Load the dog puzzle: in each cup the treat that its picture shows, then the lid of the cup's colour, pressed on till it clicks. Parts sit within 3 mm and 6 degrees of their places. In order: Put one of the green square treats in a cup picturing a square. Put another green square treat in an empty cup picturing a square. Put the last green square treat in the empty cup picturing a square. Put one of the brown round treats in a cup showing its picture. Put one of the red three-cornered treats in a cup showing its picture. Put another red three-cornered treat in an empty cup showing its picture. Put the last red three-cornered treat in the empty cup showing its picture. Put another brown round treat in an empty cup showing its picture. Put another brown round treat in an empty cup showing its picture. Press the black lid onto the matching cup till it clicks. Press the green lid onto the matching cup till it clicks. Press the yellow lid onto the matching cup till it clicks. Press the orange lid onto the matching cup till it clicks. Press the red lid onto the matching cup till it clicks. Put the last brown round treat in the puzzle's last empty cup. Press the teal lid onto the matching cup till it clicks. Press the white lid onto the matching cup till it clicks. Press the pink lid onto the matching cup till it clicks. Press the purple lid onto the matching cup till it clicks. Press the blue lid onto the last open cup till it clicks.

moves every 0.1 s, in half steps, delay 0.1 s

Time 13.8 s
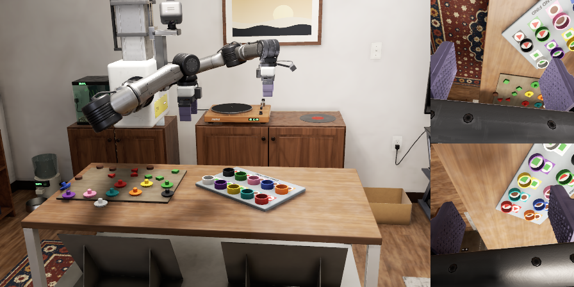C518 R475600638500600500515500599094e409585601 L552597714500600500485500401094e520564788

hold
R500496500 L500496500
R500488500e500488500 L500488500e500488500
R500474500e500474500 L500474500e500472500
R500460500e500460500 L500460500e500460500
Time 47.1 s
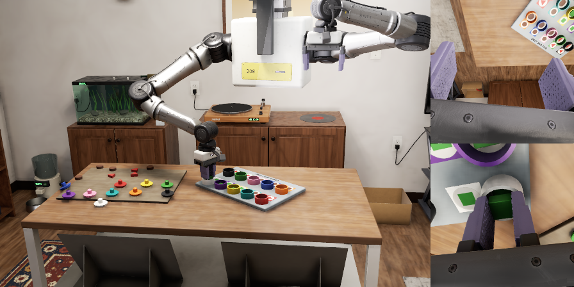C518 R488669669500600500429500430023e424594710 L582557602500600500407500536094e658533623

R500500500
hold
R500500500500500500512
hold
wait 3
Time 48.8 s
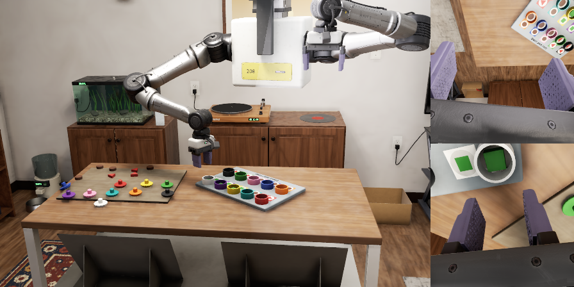C518 R479655676500600500429500430045e414582723 L582557602500600500407500536094e658533623

R415492565
R414498564
R415500565
R415500565
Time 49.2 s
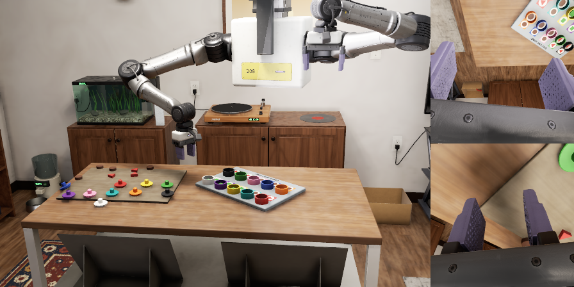C518 R459653691500600500429500430045e408572745 L582557602500600500407500536094e658533623

R415500565
R414502562
R414504562
R415508565
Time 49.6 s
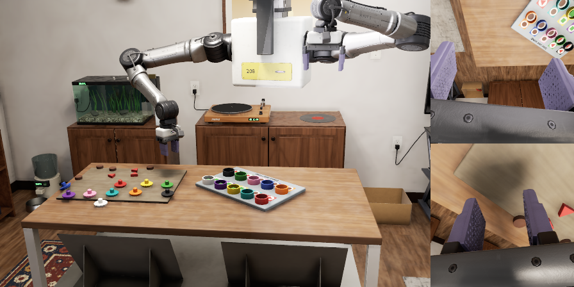C518 R442654705500600500429500430045e409562764 L582557602500600500407500536094e658533623

R419516562
R431530554
R445542540
R466544525
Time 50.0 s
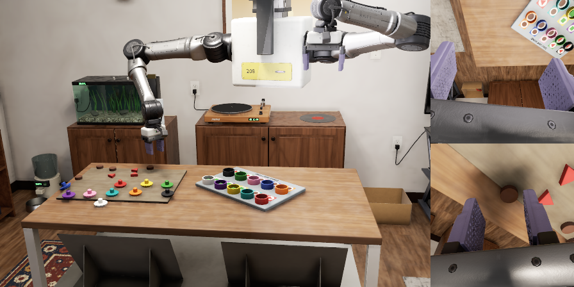C518 R427659716500600500429500430045e411557773 L582557602500600500407500536094e658533623

R485536511
R497520503
hold
hold
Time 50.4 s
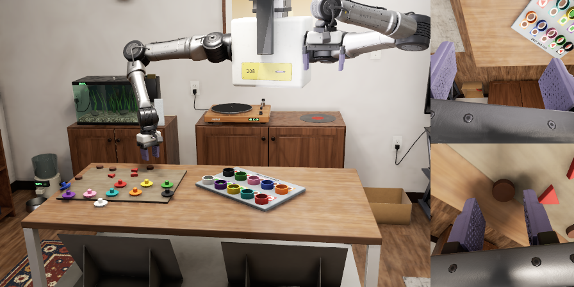C518 R425664718500600500429500430045e410559772 L582557602500600500407500536094e658533623

R501500498
hold
hold
R496512505
R493526508
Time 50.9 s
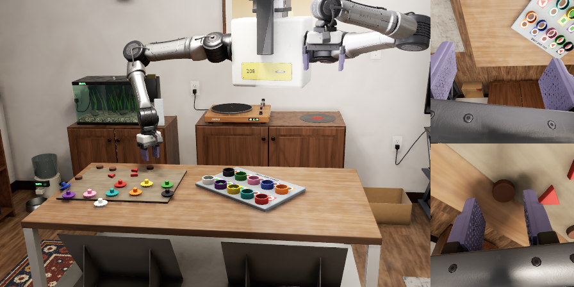C518 R425665718500600500429500430045e410559772 L582557602500600500407500536094e658533623

R493540508
R493544506
R497538503
R497528501
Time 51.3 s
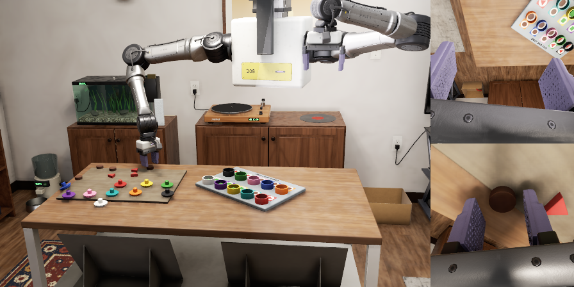C518 R423674719500600500429500430045e410563768 L582557602500600500407500536094e658533623

hold
R500504500
R500500500
hold
R500500500500500500480
hold
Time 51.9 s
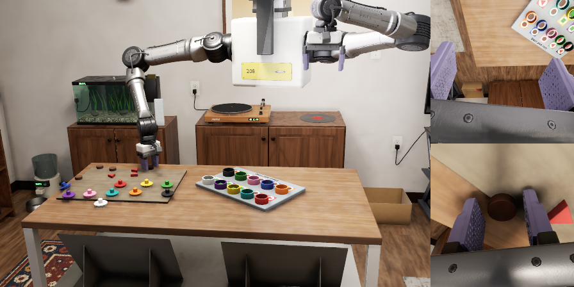C518 R423675719500600500429500430045e410564767 L582557602500600500407500536094e658533623

hold
hold
hold
hold
hold
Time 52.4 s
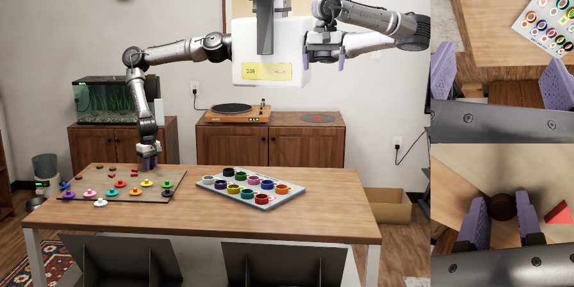C518 R423675719500600500429500430029e410564767 L582557602500600500407500536094e658533623

hold
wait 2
R502480501
R505458498
R514434493
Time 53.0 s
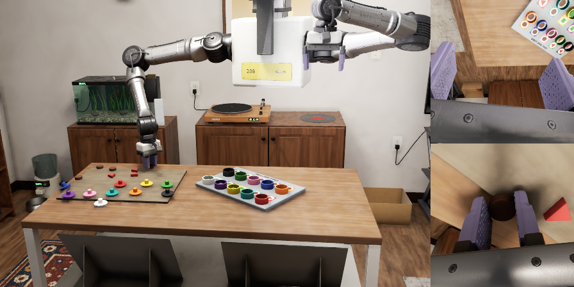C518 R424671719500600500429500430028e410562769 L582557602500600500407500536094e658533623

R528420483
R550422473
R571438462
R589462452
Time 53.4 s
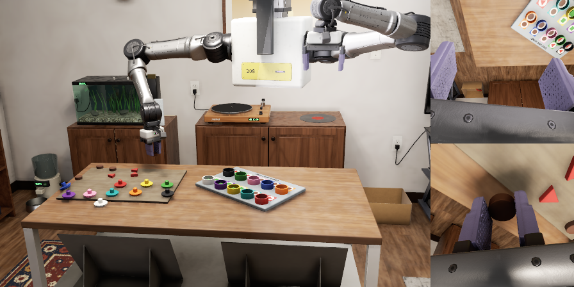C518 R433656714500600500429500430028e410557772 L582557602500600500407500536094e658533623

R596480448e487534436
R599494447
R598498445
R601502448
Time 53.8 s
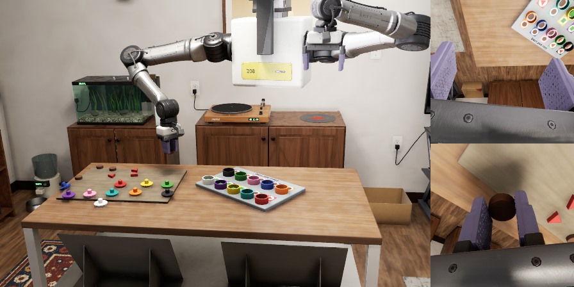C518 R453653703500600500429500430028e408566757 L582557602500600500407500536094e658533623

R599500447
R599500447
R599500447e522558386
R602500446
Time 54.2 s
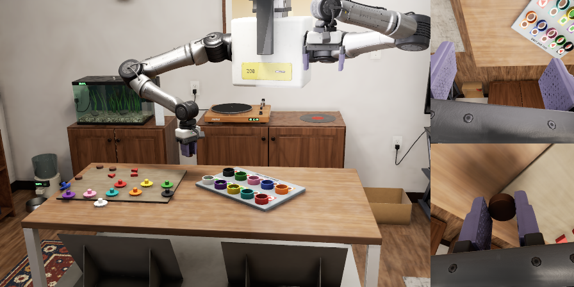C518 R474653692500600500429500430028e411579735 L582557602500600500407500536094e658533623

R599500447
R599500447
R599500447e561548393
R599500447e568542396
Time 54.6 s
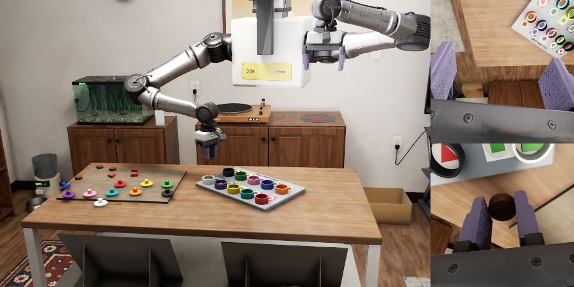C518 R495653681500600500429500430028e421591712 L582557602500600500407500536094e658533623

R599500447e574538403
R599500447e580536409
R599498447
R597500447
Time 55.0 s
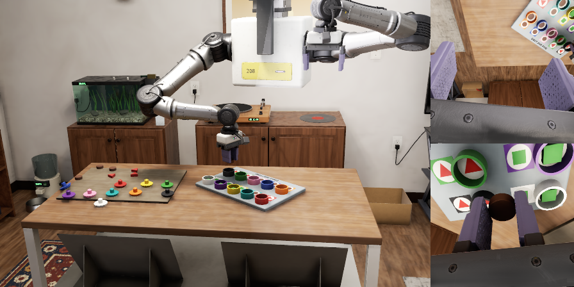C518 R518653668500600500429500430028e437598692 L582557602500600500407500536094e658533623

R599502447
R597508447
R594518450
R581536460
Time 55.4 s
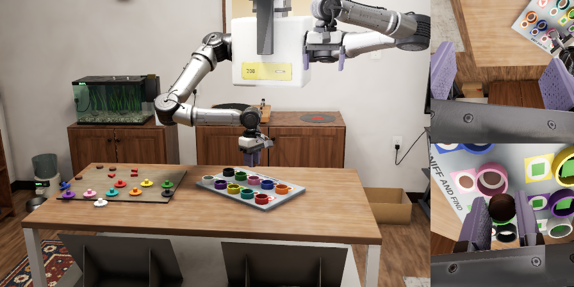C518 R536655658500600500429500430028e457603679 L582557602500600500407500536094e658533623

R565550468
R538550481
R515540491
R501524498
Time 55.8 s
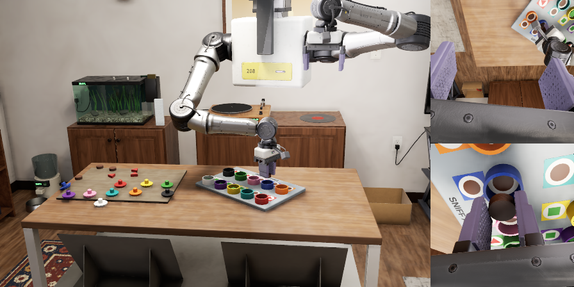C518 R545665654500600500429500430028e467608677 L582557602500600500407500536094e658533623

hold
hold
hold
R498508499
R498516499
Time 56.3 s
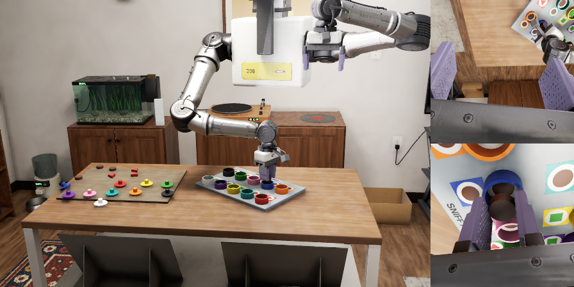C518 R545666654500600500429500430028e467608677 L582557602500600500407500536094e658533623

R498518499
R500516500
hold
hold
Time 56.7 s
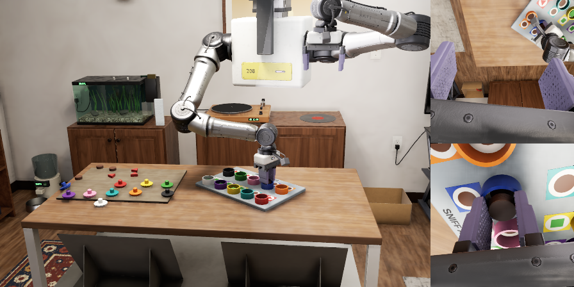C518 R545669653500600500429500430028e468609678 L582557602500600500407500536094e658533623

hold
R500500500500500500512
hold
hold
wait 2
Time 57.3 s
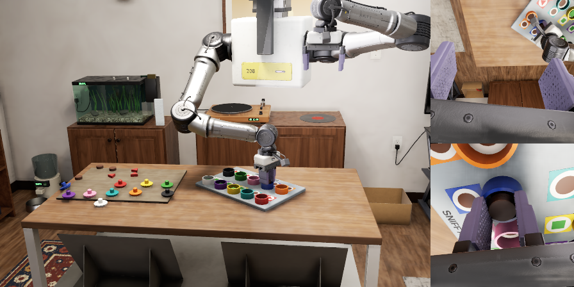C518 R545669653500600500429500430035e468609678 L582557602500600500407500536094e658533623

hold
hold
hold
R497482501
R491460501
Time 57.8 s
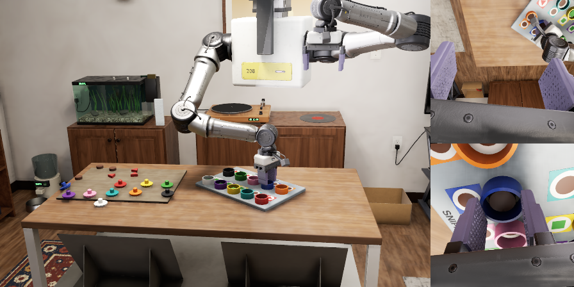C518 R545668654500600500429500430040e468609678 L582557602500600500407500536094e658533623

R472440506
R454434514500502500500
R426444522500504500500
R408462530502504501500
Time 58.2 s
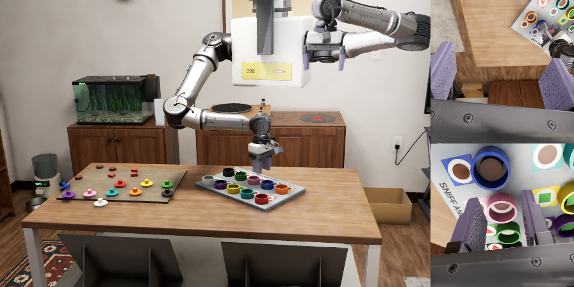C518 R535656656500600500428500431040e457603679 L582557602500600500407500536094e658533623

R396482533502504501500
R396494533500504500500
R394500533500506500500e411468565
R394500533
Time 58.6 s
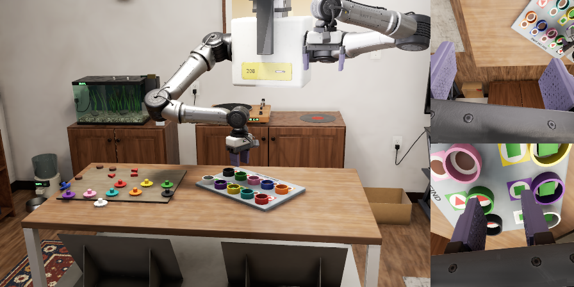C518 R511653664500600500425500434040e438597692 L582557602500600500407500536094e658533623

R394500533502504501500
R395500535502504501500
R396500533500504500500
R394500533500504500500
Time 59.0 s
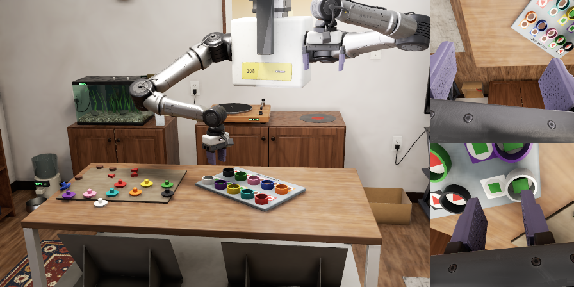C518 R492653670500600500424500435040e422590709 L582557602500600500407500536094e658533623

R394502533500504500500
R394502533500504500500
R396500533500504500500e460448587
R394500533500506500500
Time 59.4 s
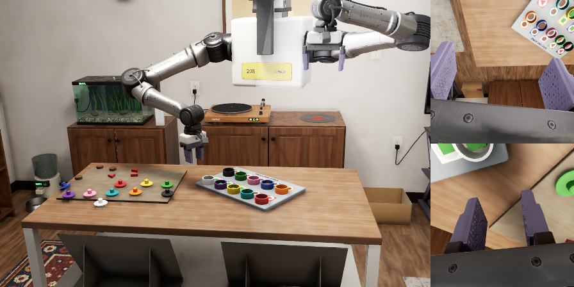C518 R470653677501600500422501438040e412580729 L582557602500600500407500536094e658533623

R394500533
R393500534500504500500
R396500533502504501500
R394500533501504503500
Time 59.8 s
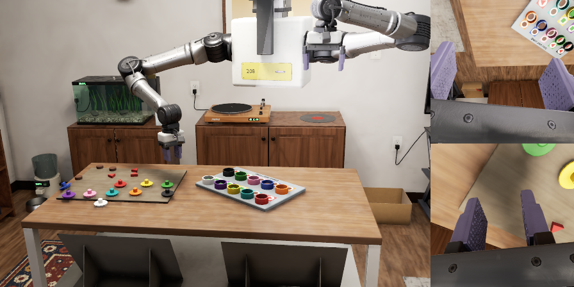C518 R447653684501600500420501440040e408571746 L582557602500600500407500536094e658533623

R394502533499504502500
R394502533500506500500
R397506531
R399514530500504500500
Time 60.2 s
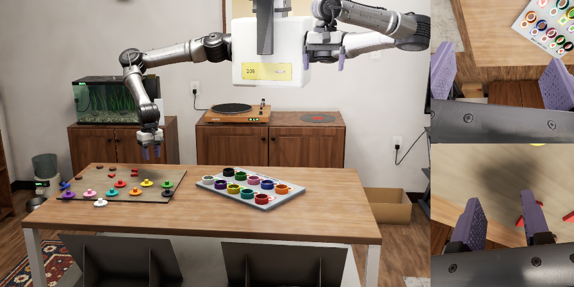C518 R425654691501600501418501443040e408564758 L582557602500600500407500536094e658533623

R411530529499504502500
R428544523499504502500
R458546513500502500500
R482538508
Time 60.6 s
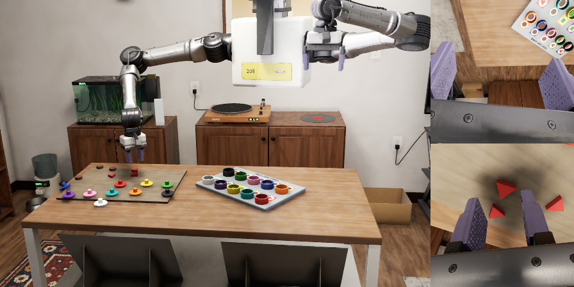C518 R410662696500600500417500445040e408565760 L582557602500600500407500536094e658533623

R495522502
hold
hold
hold
R498512506
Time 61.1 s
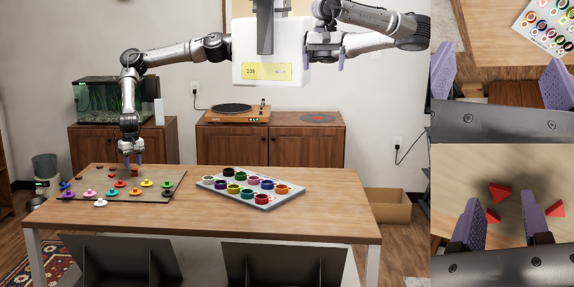C518 R410664696500600500417500445040e408566759 L582557602500600500407500536094e658533623

R495526513500502500500e500502496
R497538514e499506487
R498542510
R498538506
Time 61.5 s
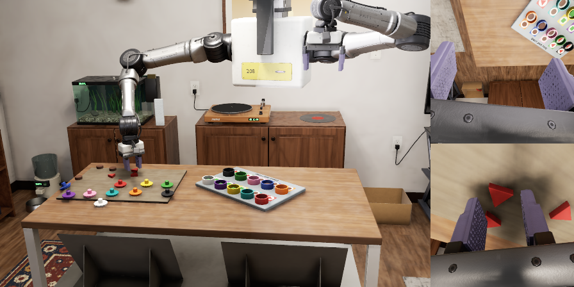C518 R409671698500600500416500446040e408568756 L582557602500600500407500536094e658533623

R500528504
R500514500
hold
hold
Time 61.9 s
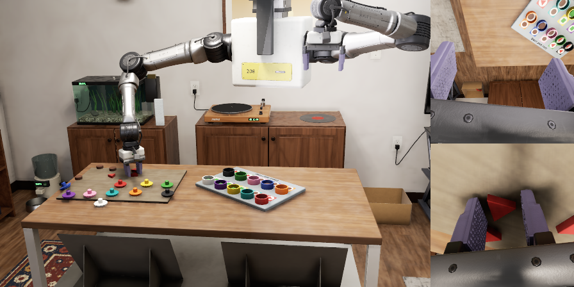C518 R409675699500600500416500445040e408570755 L582557602500600500407500536094e658533623

hold
R500500500500500500481
hold
hold
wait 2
